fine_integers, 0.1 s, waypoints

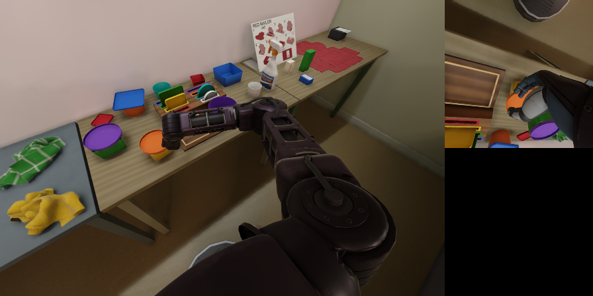R 572 -141 138, 88 -25 -41, -30 40 -87, 28, tips 13 19 104, 20 60 105, 6 60 105, -8 34 55, -18 33 50. Base. Head -36 53. Camera 111 -46 627, 48 -35 -80, -59 -81 0
57187,-14102,13786,-10133,18821,-9639,2815,1269,1893,10424,1997,5980,10526,557,5955,10490,-799,3414,5514,-1813,3271,5046,0,0,0,-6270,9284

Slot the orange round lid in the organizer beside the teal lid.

56893,-11857,13804,-12830,16931,-9312,2739,1278,1872,10426,1994,5971,10569,555,5817,10490,-802,3420,5585,-1779,3272,4991,-39,8,0,-6270,9284
